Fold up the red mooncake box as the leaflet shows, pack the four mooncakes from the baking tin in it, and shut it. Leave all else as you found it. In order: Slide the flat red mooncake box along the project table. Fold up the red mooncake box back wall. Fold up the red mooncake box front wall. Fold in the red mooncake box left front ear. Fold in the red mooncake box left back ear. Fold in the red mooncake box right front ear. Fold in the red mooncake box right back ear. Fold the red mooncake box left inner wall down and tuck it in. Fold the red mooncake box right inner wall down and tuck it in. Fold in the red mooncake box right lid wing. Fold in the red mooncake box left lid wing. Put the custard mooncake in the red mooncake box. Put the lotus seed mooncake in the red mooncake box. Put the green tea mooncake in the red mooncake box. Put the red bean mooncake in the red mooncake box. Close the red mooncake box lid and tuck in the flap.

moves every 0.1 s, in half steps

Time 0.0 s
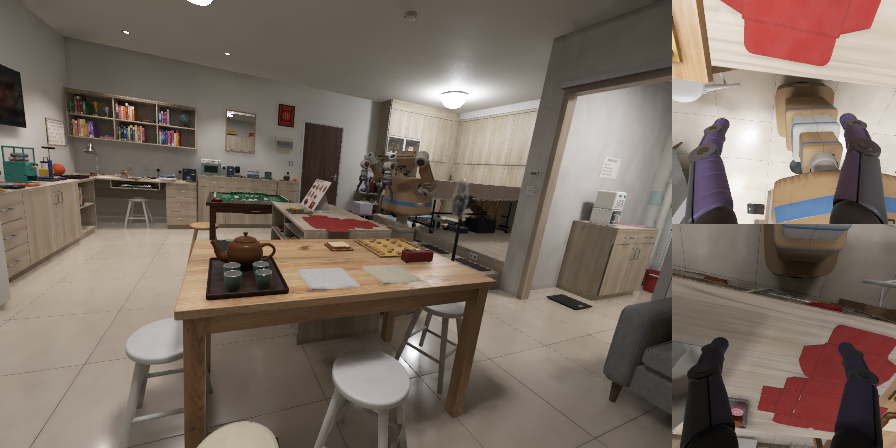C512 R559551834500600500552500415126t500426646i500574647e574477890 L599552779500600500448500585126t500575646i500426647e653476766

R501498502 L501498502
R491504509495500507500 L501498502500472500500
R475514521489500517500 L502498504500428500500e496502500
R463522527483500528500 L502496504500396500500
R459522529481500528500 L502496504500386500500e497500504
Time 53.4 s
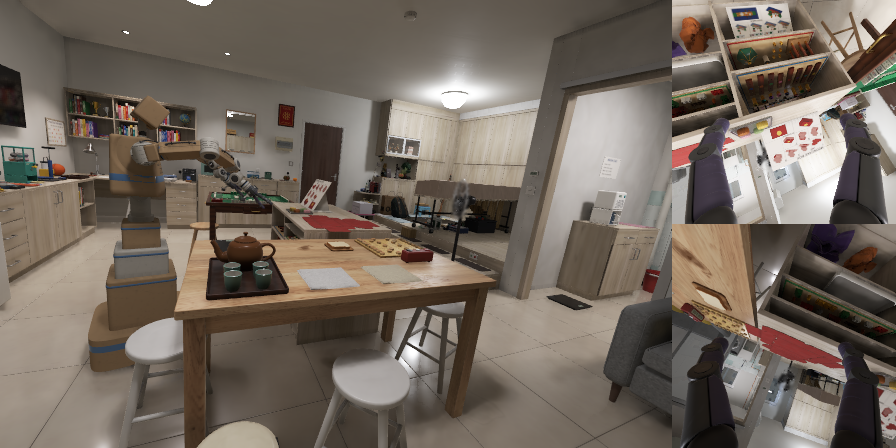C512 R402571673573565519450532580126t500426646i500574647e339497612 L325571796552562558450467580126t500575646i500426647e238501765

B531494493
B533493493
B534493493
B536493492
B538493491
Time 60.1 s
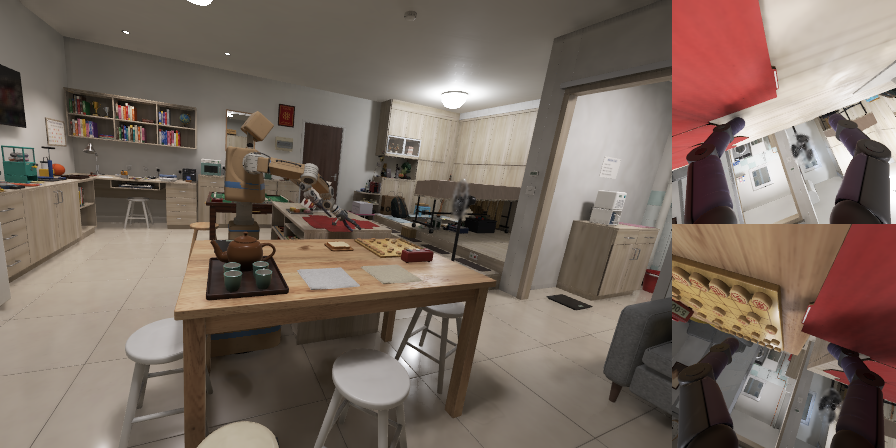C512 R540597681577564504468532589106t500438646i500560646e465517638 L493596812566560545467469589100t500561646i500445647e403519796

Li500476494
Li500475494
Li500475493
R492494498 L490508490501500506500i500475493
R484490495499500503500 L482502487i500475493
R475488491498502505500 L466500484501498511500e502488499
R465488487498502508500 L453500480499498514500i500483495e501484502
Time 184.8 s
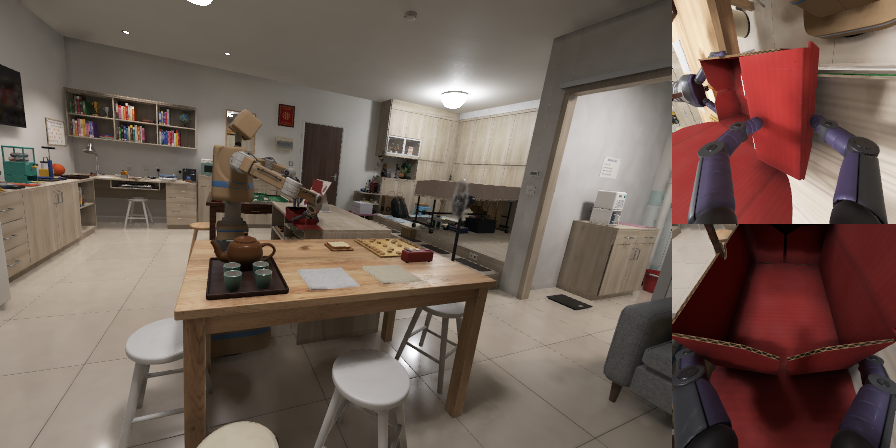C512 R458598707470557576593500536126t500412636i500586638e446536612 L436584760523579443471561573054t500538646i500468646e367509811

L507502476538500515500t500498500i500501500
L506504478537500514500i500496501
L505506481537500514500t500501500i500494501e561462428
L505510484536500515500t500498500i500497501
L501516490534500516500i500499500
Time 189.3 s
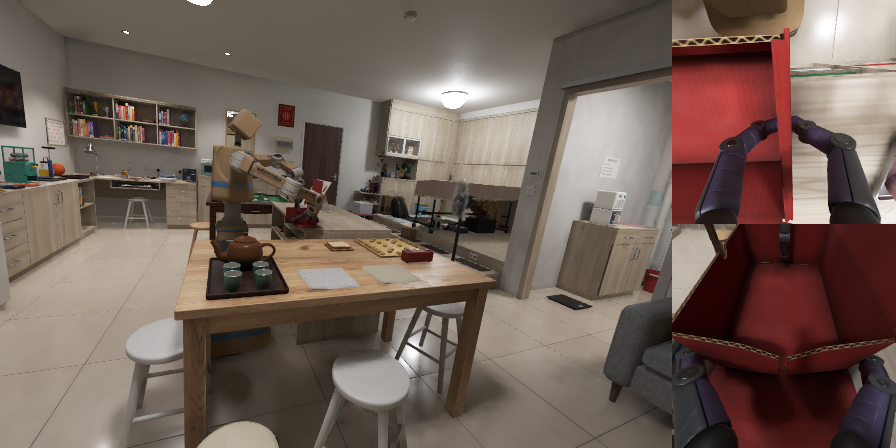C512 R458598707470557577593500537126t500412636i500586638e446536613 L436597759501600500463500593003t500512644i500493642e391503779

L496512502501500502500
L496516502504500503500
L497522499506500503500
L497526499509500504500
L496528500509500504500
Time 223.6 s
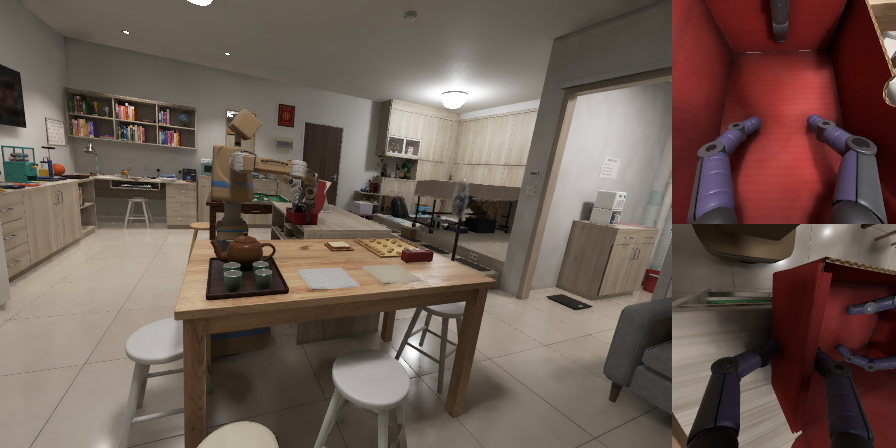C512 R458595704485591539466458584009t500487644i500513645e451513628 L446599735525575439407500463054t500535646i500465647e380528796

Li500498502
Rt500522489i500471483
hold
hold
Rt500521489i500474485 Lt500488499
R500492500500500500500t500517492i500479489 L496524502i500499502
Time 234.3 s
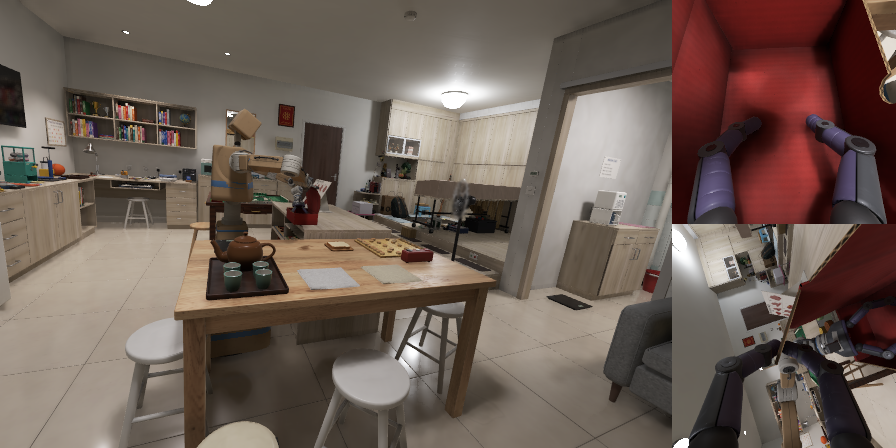C512 R460539720511516598469594488000t500490645i500504644e447509598 L446599736524576439407500463052t500534646i500465646e380527796

R495534496512502464500 Lt500499501
R496536497514500463500
R499534498514500463500
R502532499514500463500 Lt500499500
R503532501515500464500
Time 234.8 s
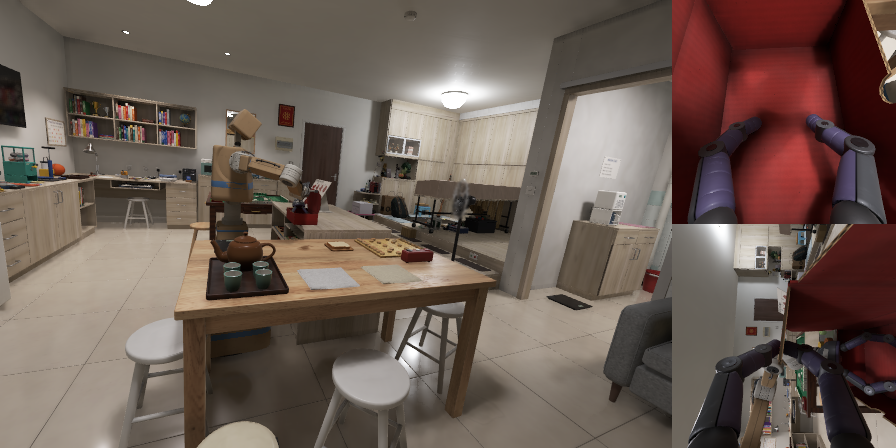C512 R460546720514499599502600500000t500490645i500504644e447521600 L446599736524576439407500463052t500534646i500466647e380528796

R504532500515500464500
R507532501514500463500 Lt500499500
R511530503514500463500
R511530503514500463500
R511528503513500465500
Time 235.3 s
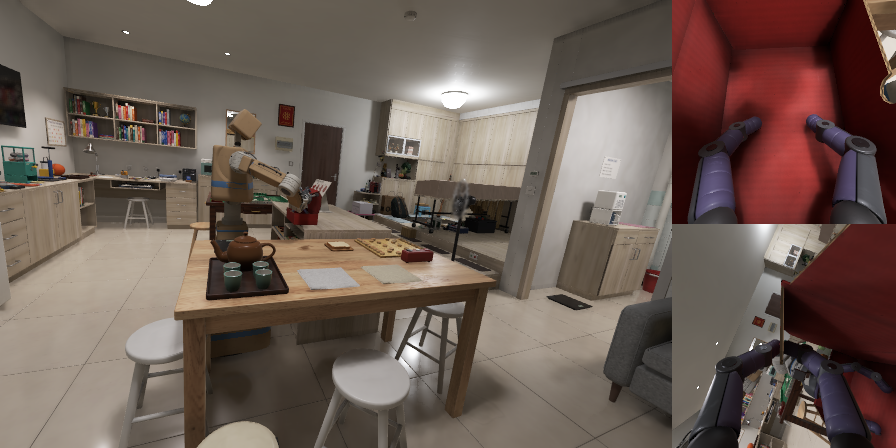C512 R462552721511482598534593513000t500491645i500504644e446533606 L446599736524576439407500463052t500535646i500466647e380528796

R505520502508500477500 Lt500499500
R500508500502500495500e500504512
R494496497493500513500 Lt500499500
R490486494486500528500
R487480493484500536500 Lt500499501
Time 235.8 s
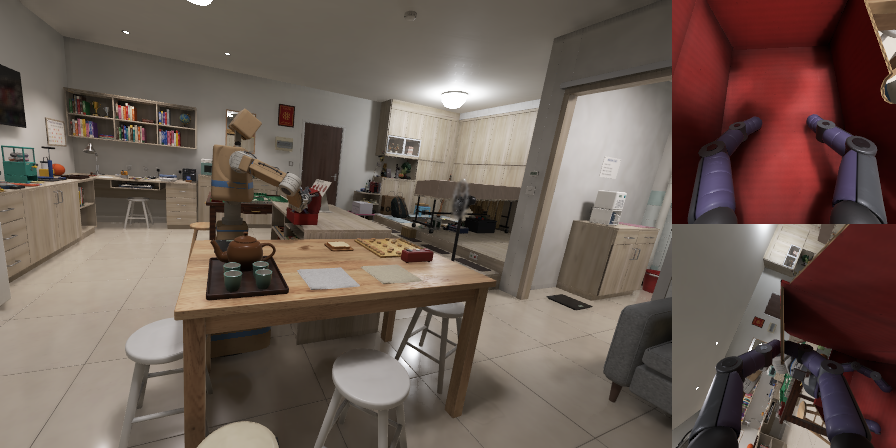C512 R462551720512484598531595512000t500491645i500504644e446532606 L447599736525576439407500463053t500535646i500466647e380527796

R488478495485500538500
R493476495485500538500
R496476497485498538500 L496520500
R497476499484498536500
R499476498485500538500t500516491i500480488
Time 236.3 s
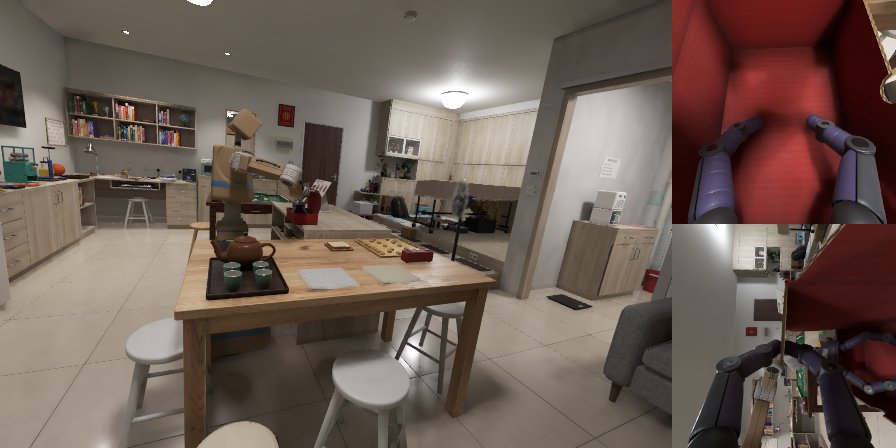C512 R460545720514504599494600497000t500491645i500504644e447521600 L447599736524576439407500463052t500535646i500466647e380527796

R500476500484500536500t500506498i500493497e503448494 Li500491501
R503476501484500536500t500499500i500501500e504444498
R504476500485498538500t500496500i500503500
R504476503485500536500t500495500i500504500
R503484501489500522500t500488500i500514500
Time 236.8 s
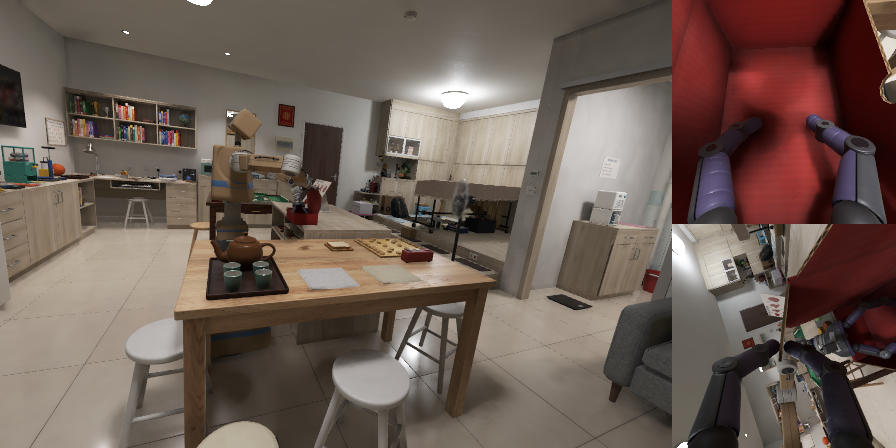C512 R461540720511520597463592485006t500486645i500508645e447509599 L446599736524576439407500463052t500534646i500466646e380527796

Rt500490501i500513502 Lt500501500
Rt500494501
R498498501500500500500
Li500491502
R497496495t500499500i500503500
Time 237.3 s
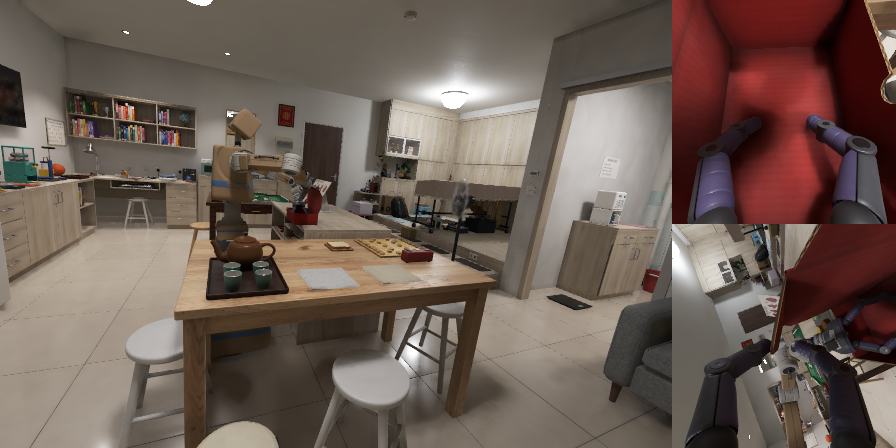C512 R461540720510521597461591484025t500478646i500520646e447507599 L447599736524576439407500463053t500535646i500466646e380527796

R495490466
R494484435501500502500t500497500i500504500
R498486426499502507500
R510494435497506515500
R524504457494510526500 Lt500500501
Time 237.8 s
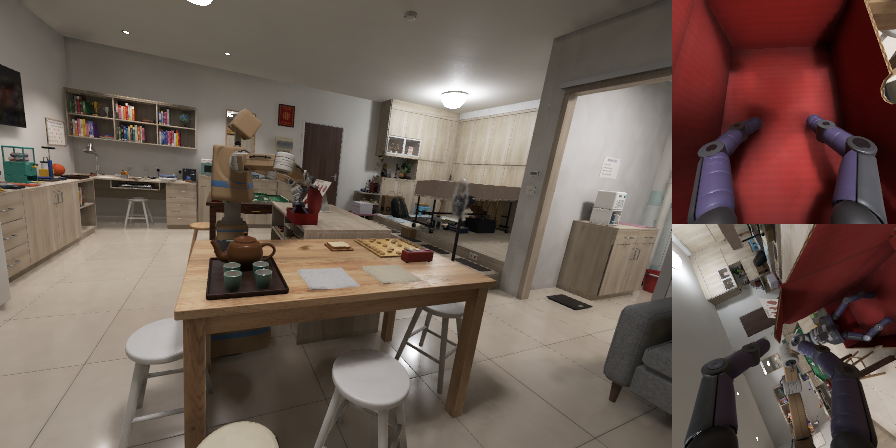C512 R461538706511522597456588485032t500475646i500524647e440506585 L447599736524576439407500463053t500535646i500466646e380527796

R533512477495512532500t500499500i500501500
R539516488494512535500
R537516489494512535500t500499500e504490507 Le503508494
R537516489493514533500
R537514489493514533500t500499500i500501500
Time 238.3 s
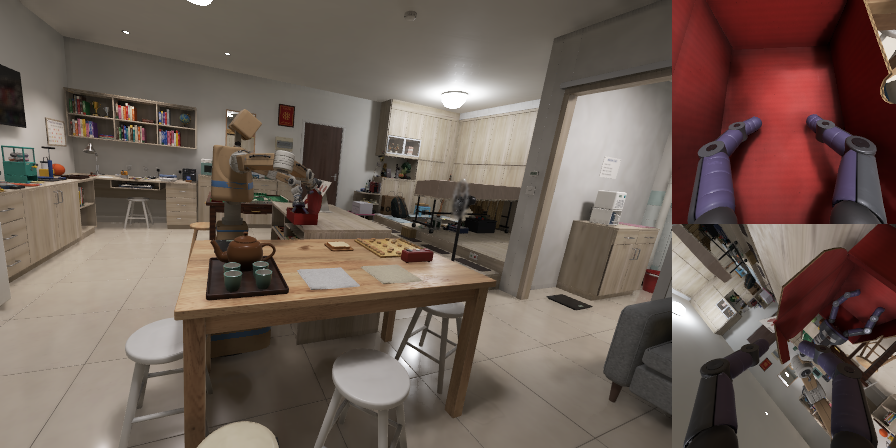C512 R471542701514531594430570487034t500474646i500525647e440505585 L447599736524576439407500463053t500535646i500466646e380527796

R539514488492514534500
R537514489493514533500t500499500i500501500
R537516489494514535500
R536516487493514533500t500499500i500501500 Li500490502
R536516487493512533500
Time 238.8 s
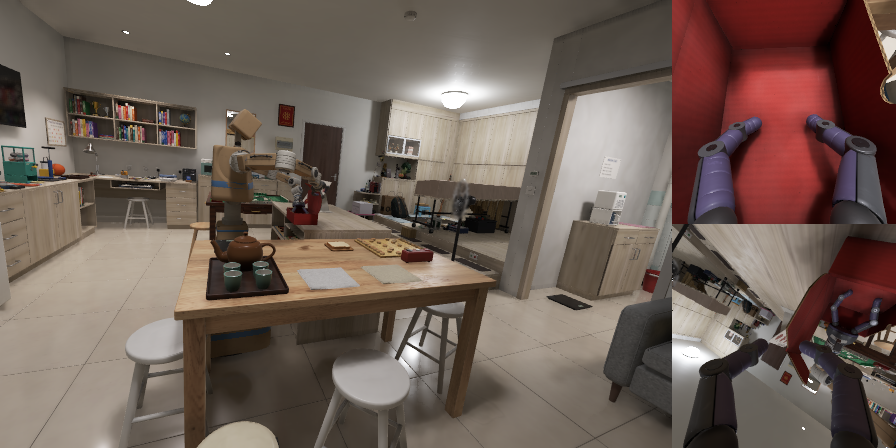C512 R483547697514541590409541495037t500473646i500526647e442504587 L447599736524576439407500463053t500535646i500466646e380527796

R537514489493514533500t500499500i500501500
R539516488493514533500
R539516488493514533500t500499500i500501500
R540520489494514535500
R537528496493512533500
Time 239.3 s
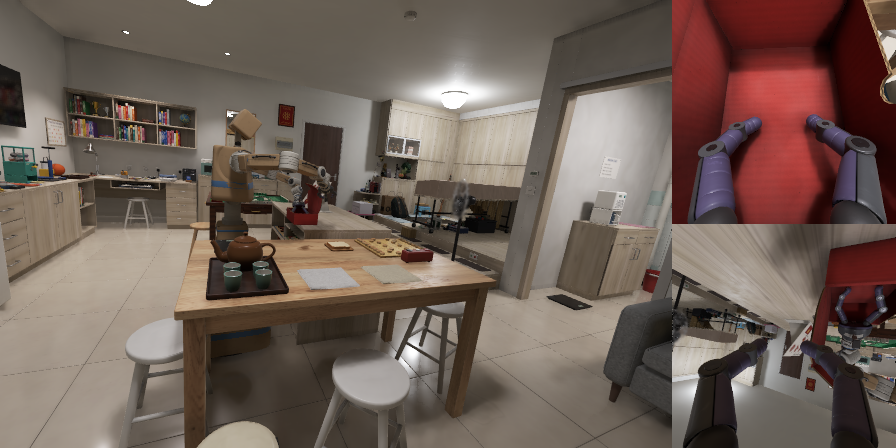C512 R493553693510549586401510505039t500472646i500527647e444505593 L447599736524576439407500463053t500535646i500466646e380527796

R533552509494510526500
R523570521495508516500
R511550517 Lt500501500
R501518506
R498500501
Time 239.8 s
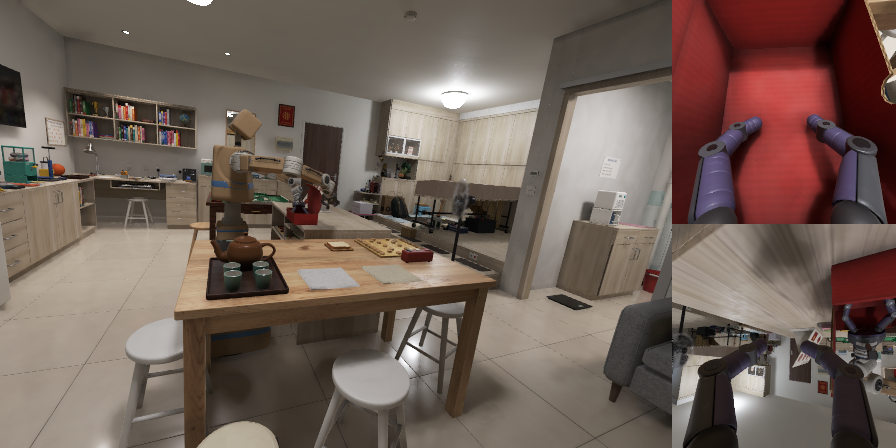C512 R498564696508552585400500509039t500472646i500527647e448510601 L447599736524576439407500463053t500535646i500466646e380527796

hold
R496496500t500499500i500501500
R479494503 Lt500500501
R460494502t500497500i500503500e493490479 Li500489502
R449494498t500498500
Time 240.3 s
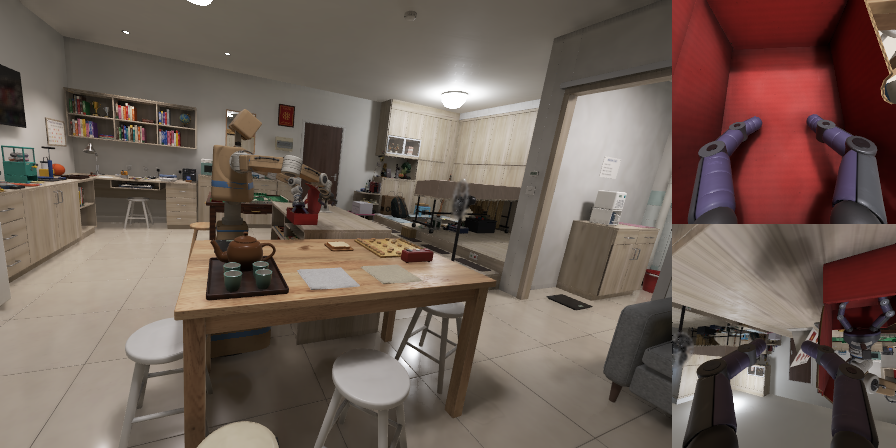C512 R492564696508552585400501509042t500470646i500529647e447509599 L447599736524576439407500463053t500535646i500466647e380527796

R449496494t500495500i500505500
R445496500i500506500
R447496511t500496500i500510501 Li500489502
R448496526t500497500i500514501
R454498537t500497500i500515501
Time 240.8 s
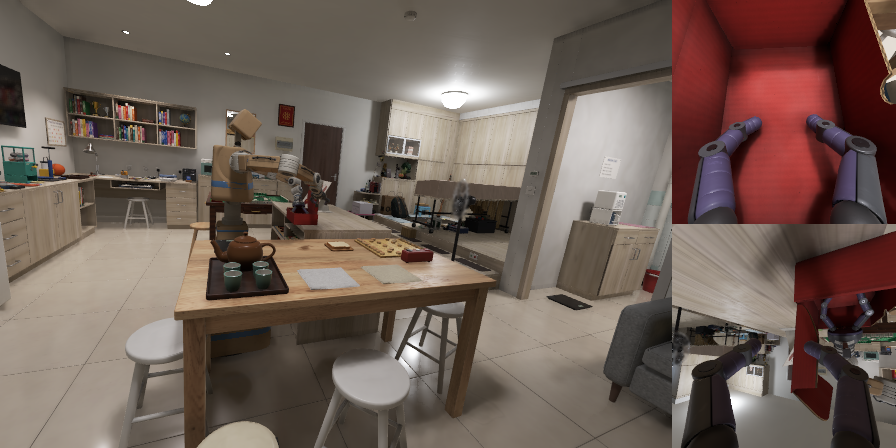C512 R480563698508552585400501509052t500465646i500534646e445508593 L447599736524576439407500463053t500535646i500466647e380527796

R461500542500496500500t500497500i500513501 Li500489502
R470500544500492500500t500498500
R479498548500480500500i500507500
R486498549500472500500t500502500i500499500 Lt500501501
R490498544500474500500t500506499i500492499
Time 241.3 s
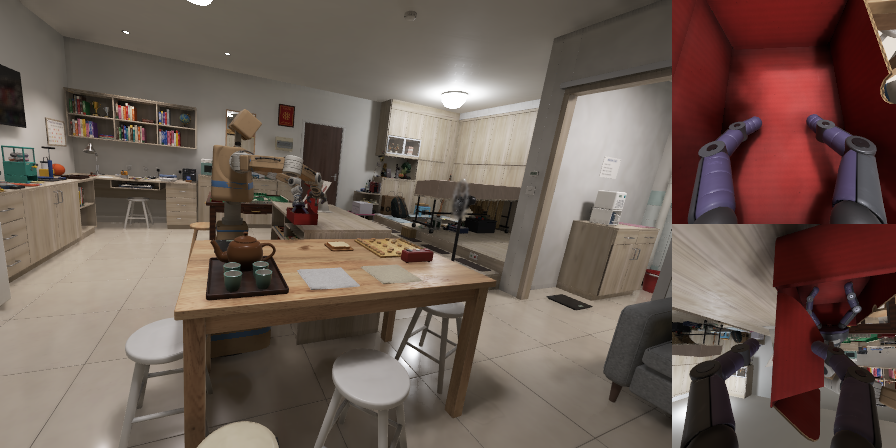C512 R474564709495553585400501494060t500463646i500539646e448509602 L447599736524576439407500463053t500535646i500466647e380527796

R492498539500480500500t500513498i500481497
R493498533500486500500t500519496i500472494 Li500488502
R495498528500490500500t500519495i500473493
R496496523500494500500t500517495i500477493
R495496516t500507498i500493498
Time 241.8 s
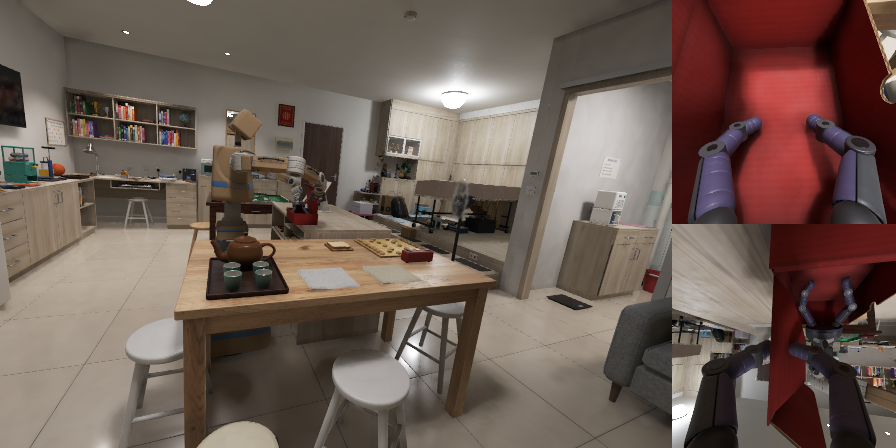C512 R473564716486553584401500483013t500482642i500511641e450509612 L447599736524576439407500463053t500535646i500466647e380527796

R496498514t500507500i500497501
R496498514t500503501i500501502
R496498514t500501500i500500501
R498498513t500494503i500510505e503498514
R499498510t500493503i500511505e502496512
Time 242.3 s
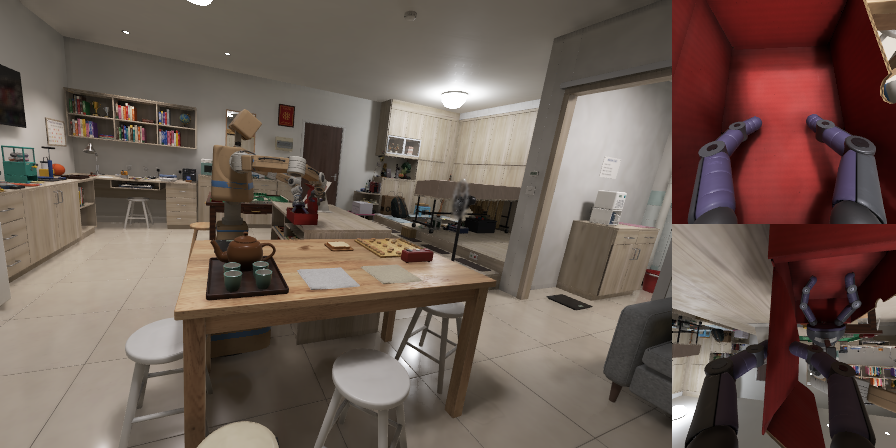C512 R473564719486553584401500483015t500482644i500514643e451509614 L447599736524576439407500463052t500535646i500466647e380527796

R500498509t500497502i500505503e501500511 Li500488501
R501500506t500507498i500490497e500500509
R501500506500500500500t500506498i500491497
R501498506t500506498i500491497
R499496507t500505499i500493499
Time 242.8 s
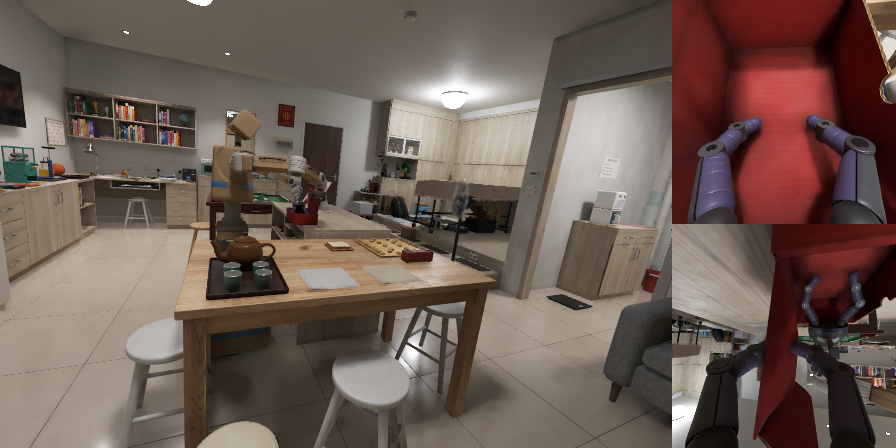C512 R473564721486553584401500483017t500482645i500515645e451509617 L446599736524576439407500463053t500534646i500466646e380527796

R499496507t500505498i500493498
R501496506t500506498i500492498 Lt500502500
Rt500507498i500491497
hold
Rt500506499i500492498
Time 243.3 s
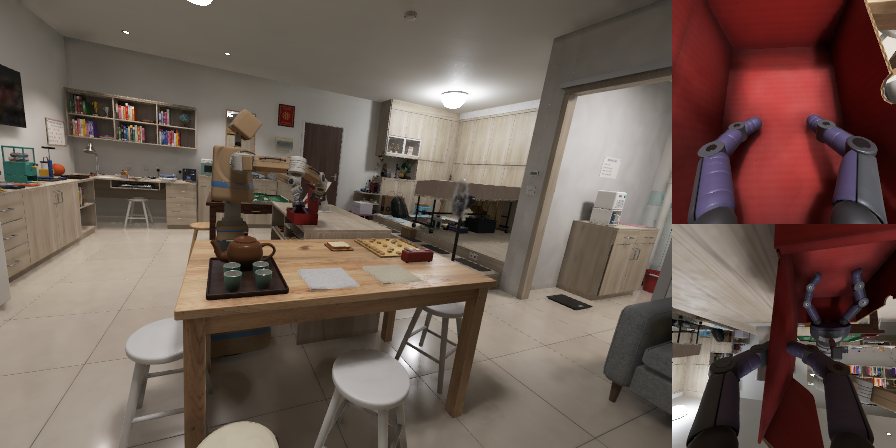C512 R474564722486553584401500483007t500487644i500510644e451509618 L447599736524576439407500463053t500535646i500466646e380527796

Rt500506499i500493498
Ri500493498
Rt500507498i500492497
R496498502i500491497
hold
Lt500501501
Rt500509496i500488495 Li500487502
Rt500512495i500485493
Rt500514494i500482491
Rt500515493i500480490 Lt500502501
Rt500517492i500477488
R497498499t500509496i500488494
R495498496t500499500i500500501
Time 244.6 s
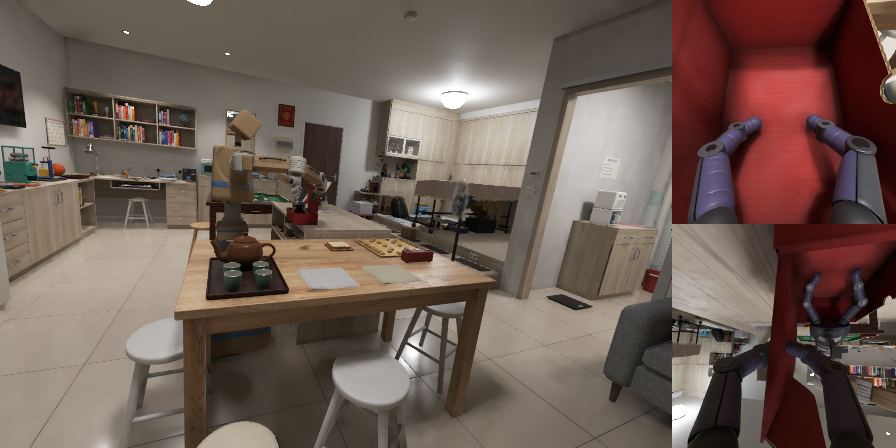C512 R473564722486552584401500483004t500488645i500509645e451509617 L447599736524576439407500463053t500535646i500466646e380527796

R494498489t500498500i500502500
R495498487t500496500i500504500
R498500483t500500499i500501499
R499500478t500499499i500501499
R501498470500502500500t500490500i500512500 Li500488502
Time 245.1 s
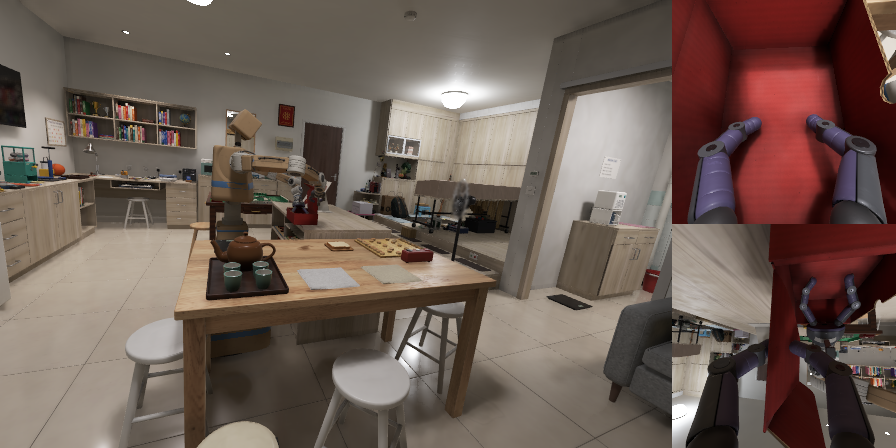C512 R473564718486552584401500484016t500482645i500514645e451508614 L446599736524576439407500463053t500535646i500466646e380527796

R502498462500508500500t500477500i500526500
R503498460500514500500t500485500i500519500
R504496457500520500500t500486500i500519500 Lt500503501
R507496455500524500500t500496500i500507500
R510498456500526500500i500503501
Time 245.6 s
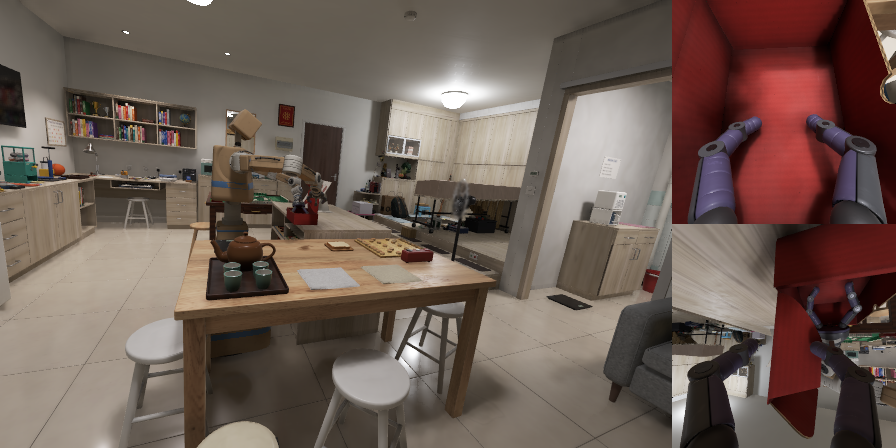C512 R475563707500552585400500500062t500461646i500539646e448508601 L447599736524576439407500463053t500535646i500466646e380527796

R511500453500522500500
R507500446500516500500
R503498452
R500498475
Li500487502
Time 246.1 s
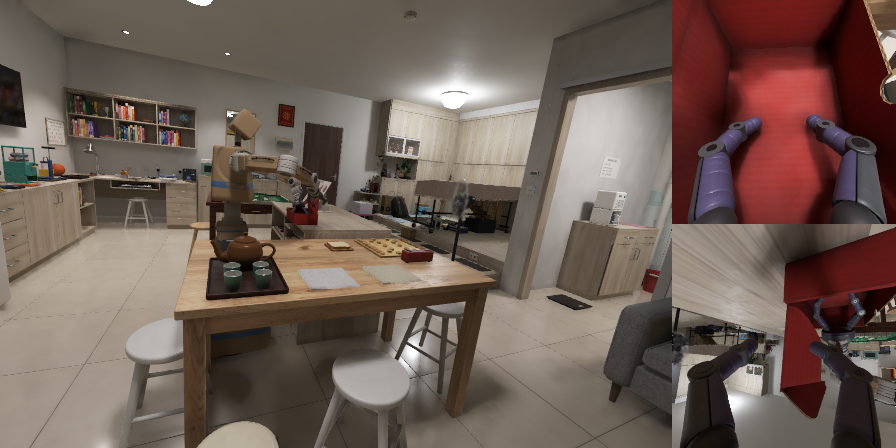C512 R477564696508552585400500509061t500461646i500538647e443509590 L447599736524576439407500463053t500535646i500466647e380527796

hold
hold
hold
R489500497489512506500t500499500i500501500 L496498500
R481504495482524512500 L494476501
R474504494478528514500e502470512 L492446511503504496500t500500501
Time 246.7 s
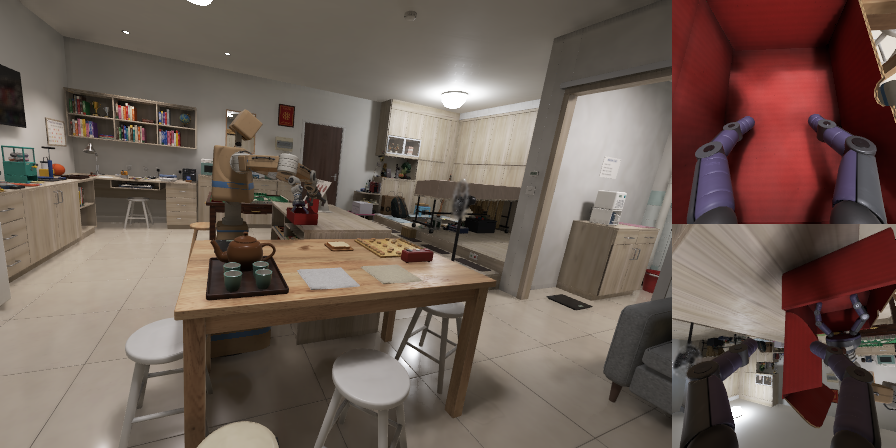C512 R475565696514560579402496520062t500460646i500539647e443507590 L446596736524577440407500463066t500537647i500455649e380526797

R471504493476528515500t500499500i500502500e507464521 L485422522503510489500t500497499i500502499
R471504493476530515500 L475408534502514483500i500505498
R473506492476530515500t500498500 L471408543503518480500t500497499i500507498
R476506493476528515500 L467424557504520477500i500510499
R476506493475528516500i500501500 L462446567507522476500t500494499i500507499e444464547
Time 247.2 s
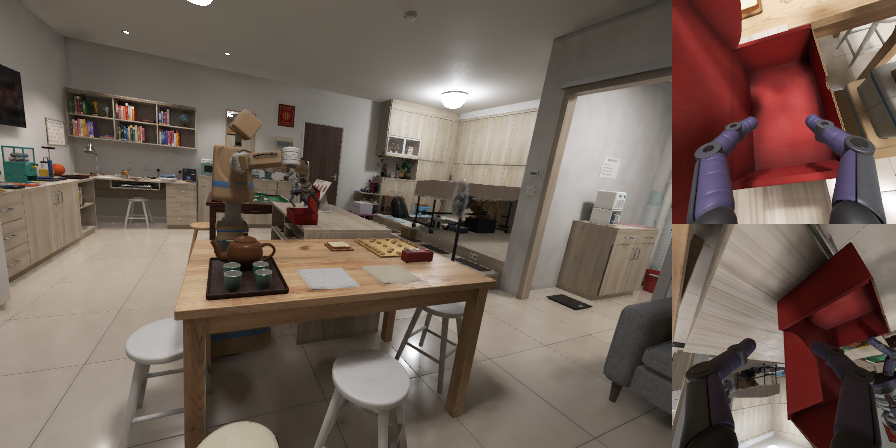C512 R469568693522577560412489546065t500459646i500540647e445499597 L440575748528574439404518477054t500533646i500463647e370515809

R477506495476528515500 L457470572508522473500t500499500i500504500
R476506493476528515500t500499500i500502500 L457484572508522473500t500497500i500504500
R476508493476530515500 L456490574510522472500t500495499i500510499
R476508493475530516500t500498500i500502500 L456490574510522472500t500501500i500503500
R476508493477528517500 L455492573510522472500
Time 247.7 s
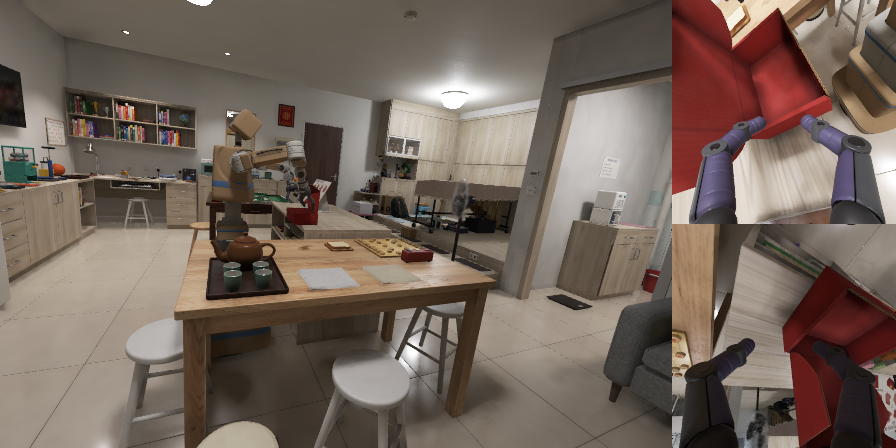C512 R463570691523590536429490569069t500457646i500542647e448490612 L430571767535571439410543498042t500529645i500471646e352512820

R476506493477528517500t500498500i500502500 L460492568511526471500
R475506496476530515500 L475494541522544458500
R475508500476530515500t500497500i500503500 L490496515534564442500e492484502
R472508511479530512500 L497498499541574434500
R465508528481530511500t500495500i500505500 L500496496544578430500
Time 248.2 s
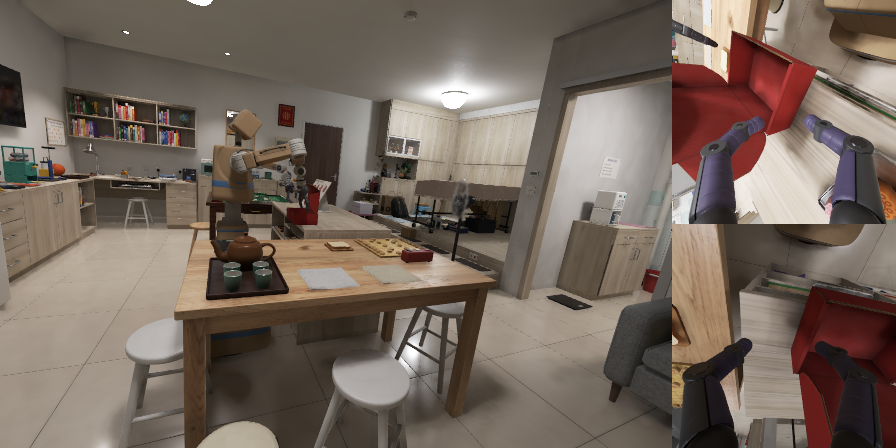C512 R456573692517598512451498587075t500454646i500545647e447486630 L425571775538569438451571550047t500532646i500469646e343509823

R459504562490522503500e476496602 L498498496543576433500
R455500589501514493500t500495500i500505500e464492609 L499496498543578433500
R456498602504510486500i500504500e453492610 L499498498542578431500
R458502603507508487500t500496500i500505500 L502496499541574434500i500501500
R474532585506506490500i500503500 L509492509532550446500t500496499i500506499
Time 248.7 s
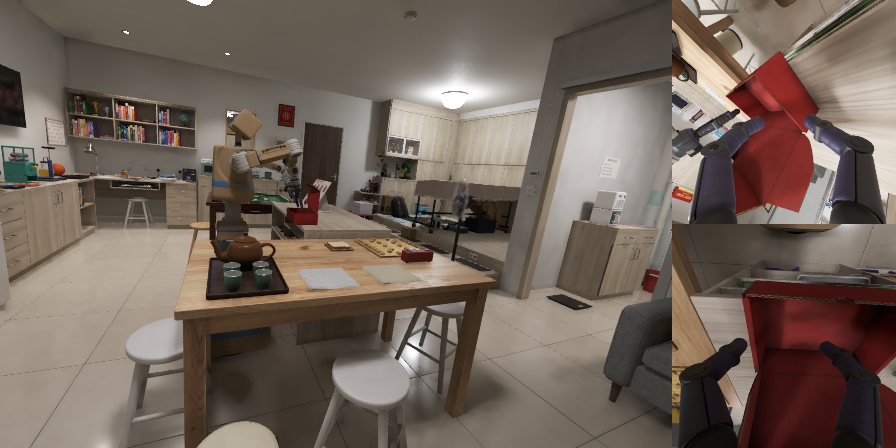C512 R446574716525596510462501593088t500448646i500552647e437485658 L426571775538569438537550578046t500532646i500469646e343507823

R492564564505504493500 L521484518522526458500t500500501i500500501
R511590537504500495500 L527484524516512466500t500496499i500506499
R521596518 L530484525513508465500t500501500i500499500
R515564503 L530484525513508465500t500499500
R505524497 L531482527513508465500i500500501
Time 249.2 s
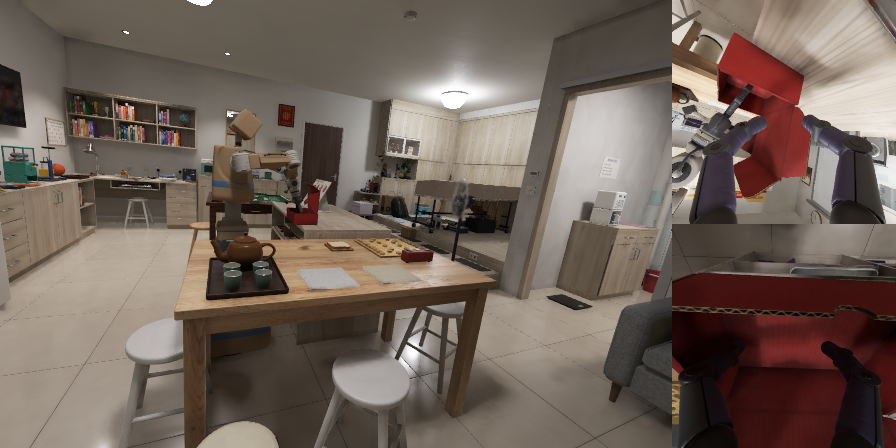C512 R449593724527596511463500593089t500447646i500552647e434500669 L434567782552562442558524578042t500530646i500472646e341508823

L532482528512508468500i500500501
L537486530512510468500e515504498
L558488534511508471500t500499500
L577490535510506476500
L588494527
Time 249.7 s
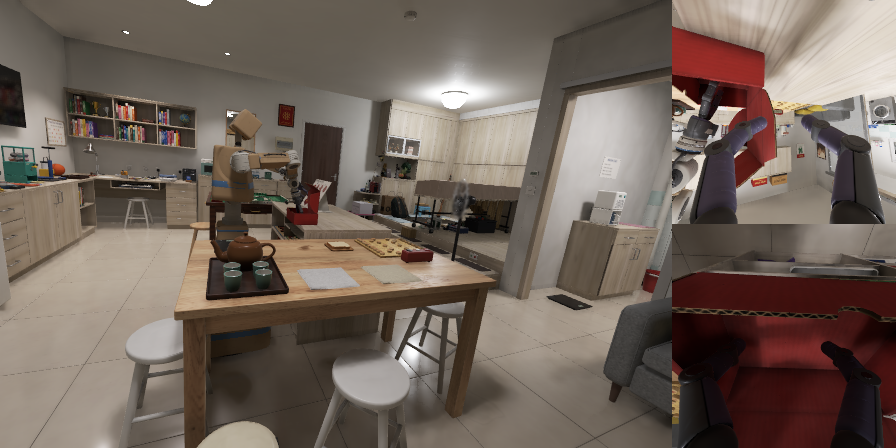C512 R449594723527596511463500593089t500447646i500552647e434500669 L449564792562553443567501574040t500529646i500472647e347509821

L583498514502500495500
L552498503
hold
hold
hold
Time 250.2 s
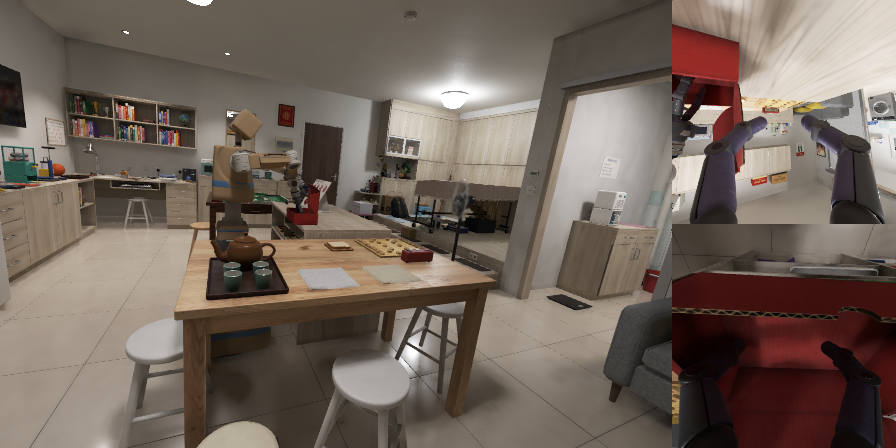C512 R449594723527596511463500593089t500447646i500552647e434500669 L458564793563553443567500574040t500529646i500472647e358511817

hold
hold
R500498496
R499498494 L499498494
hold
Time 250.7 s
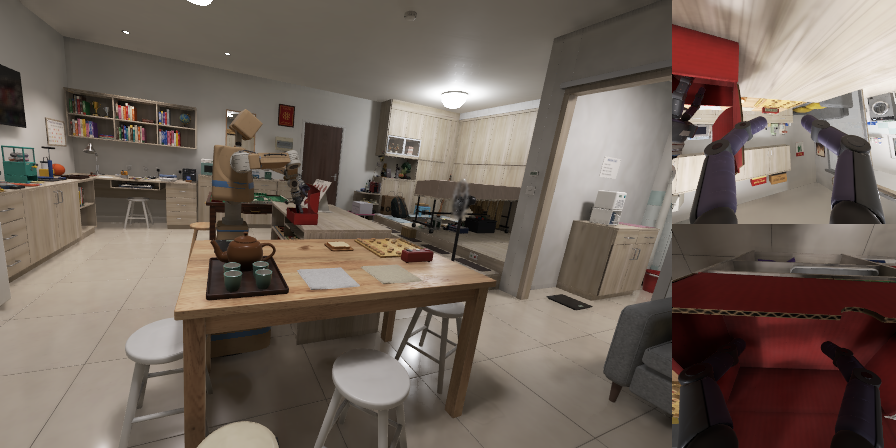C512 R449594723527596511463500593089t500447646i500552647e435500668 L459565793563553443567500574040t500529646i500472647e358511817

hold
hold
R499512498 L484494484t500501500i500499500
R499526498 L472494470t500503500i500497500
R499530498 L463494466
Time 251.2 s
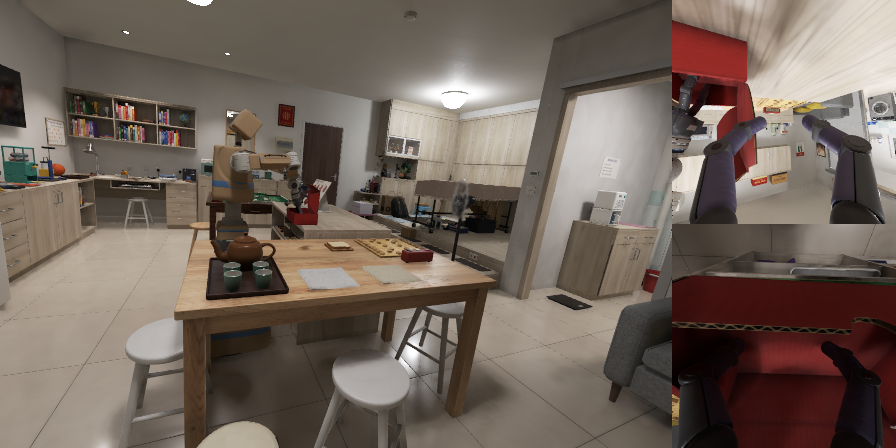C512 R449598723527596511463500593089t500447646i500552647e435503669 L455564789563553443567500575043t500530646i500471647e355510818

R501528497 L461494467t500505500i500495500
R501518497 L463496461i500494500
Ri500502501 L472496454t500505500i500491500
Rt500501501 L487498448i500487500
Ri500503501 L499498444t500503500i500485501e508496498
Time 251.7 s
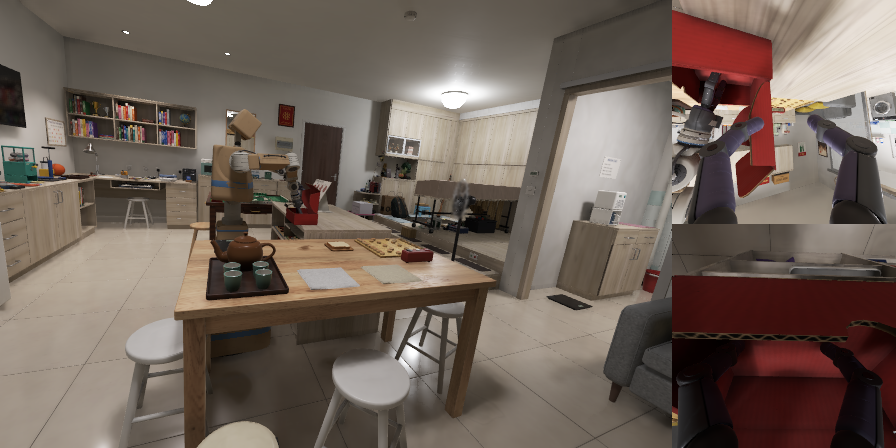C512 R449599724528595512463499593089t500446645i500551646e435504669 L447564779563553443567500575053t500536646i500466646e348510821

L508500443500506500500t500502500i500487501
Ri500503501 L510498449500512500500t500501500
Rt500501501 L519498451500520500500
Ri500503502 L523498455500528500500t500497500i500501500
L524496461500526500500i500504500
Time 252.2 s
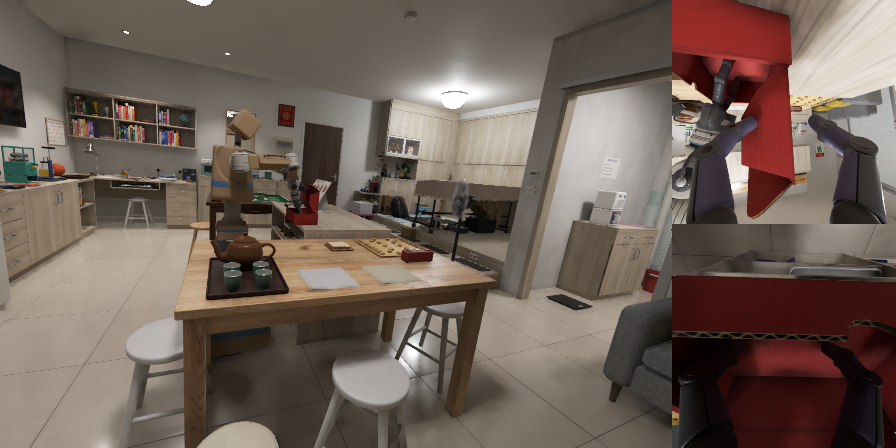C512 R449598723528595511463500593089t500447646i500552646e435504669 L451564767553553434578500562059t500536646i500460646e357510817

Ri500504502 L521496468500518500500t500495500i500505500
L519496472500512500500i500505500
L514498476500510500500t500495500i500505500
L513498482i500504500
Ri500505501 L509498488t500495500i500504500
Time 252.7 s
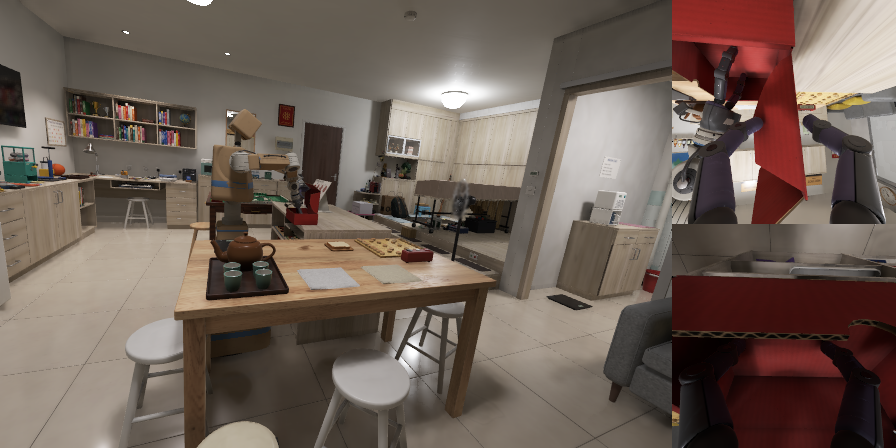C512 R449598723527595512463499593089t500447646i500552647e435504669 L455564761546553429584501555046t500530646i500468646e366510812

L508498489i500504501
L508498489t500498500i500503500
Ri500506501 L508498489t500496499i500507499
L508498489
L506498490
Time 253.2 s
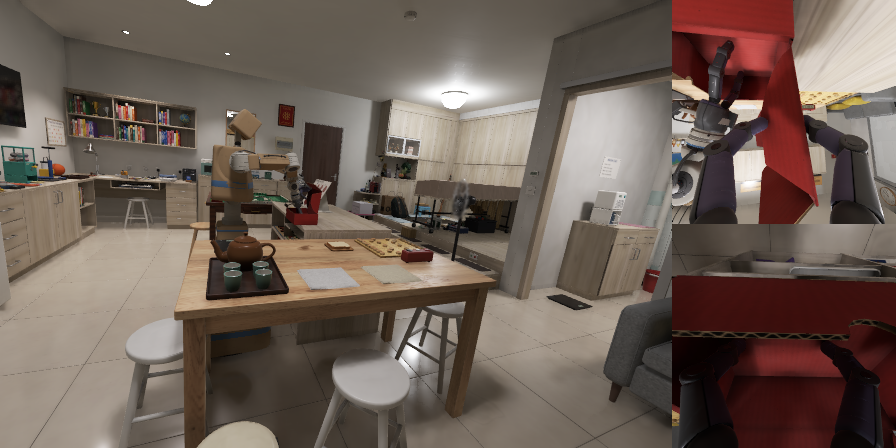C512 R449598723527595512463499593089t500447646i500552647e435504669 L457564759546553429584501555034t500524645i500474645e367510811

Rt500500501i500506500 L505498493
L506498494i500501500
Ri500507500 L506498494
L506498494
L506498494
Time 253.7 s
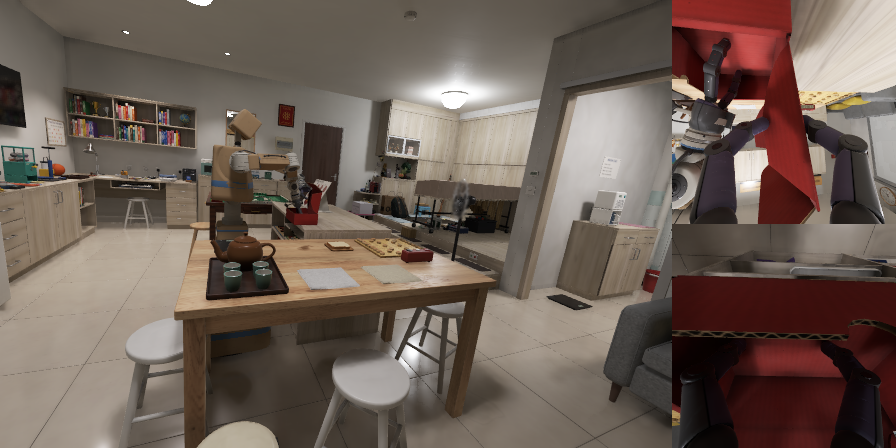C512 R449598723527595512463499593089t500447646i500552647e435504669 L458564759546553429584501555033t500524645i500475645e369510810

L506498494
Ri500507500 L506496494
hold
Rt500499500i500508500
hold
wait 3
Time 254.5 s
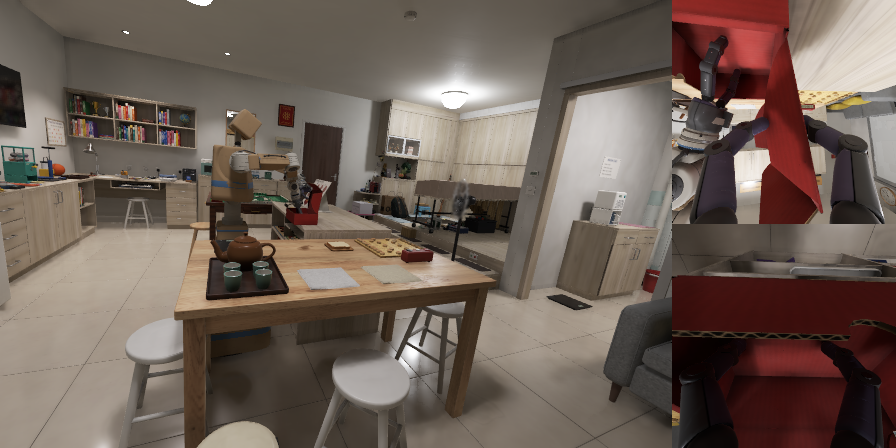C512 R449598723527595512463499593089t500447646i500552647e435504669 L459564758546553429584500555033t500524645i500475645e370510809

Rt500499500
hold
Ri500509500
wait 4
Rt500498501
hold
Ri500510500
Rt500498500
hold
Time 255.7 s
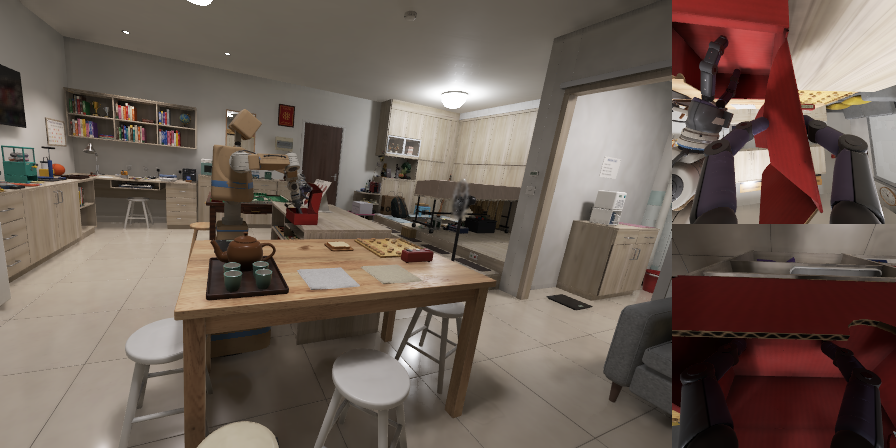C512 R449598723528595512463499593089t500447646i500552647e435504669 L459564758546553429584500555033t500524645i500475645e370510809

hold
hold
Ri500510499
hold
Ri500511499
Rt500497500
Ri500510500
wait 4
Rt500497501
hold
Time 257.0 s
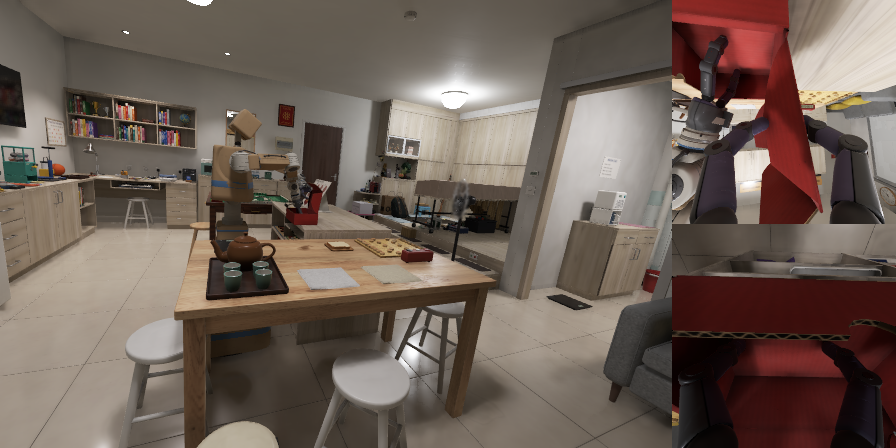C512 R449598723528595512463499593090t500447646i500553646e435504669 L459564758546553429584500555033t500524645i500475645e370510809

hold
hold
R500518496500500500500
Ri500509500
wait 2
Ri500508500
hold
Ri500507500
Rt500496499
hold
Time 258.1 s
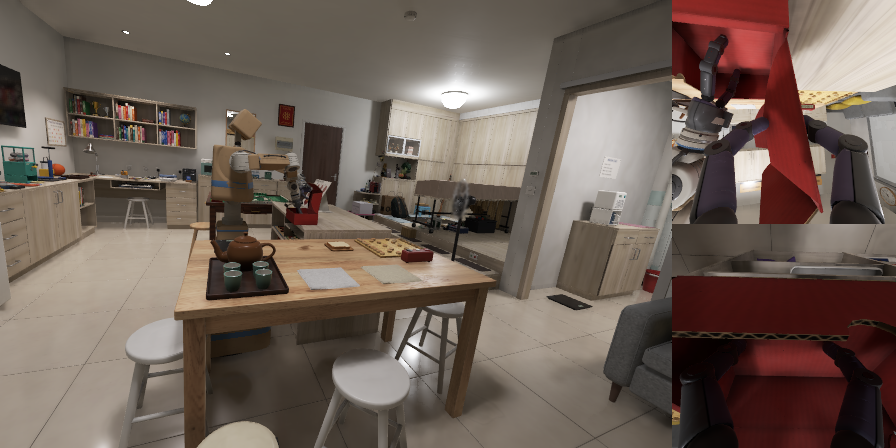C512 R449598723528595511463500593091t500447646i500554646e434504669 L459564758546553429584500555033t500524645i500475645e370510809

hold
Rt500496500
Ri500506501
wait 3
Rt500499501i500503500
Rt500504501i500495500
Rt500508501i500488500
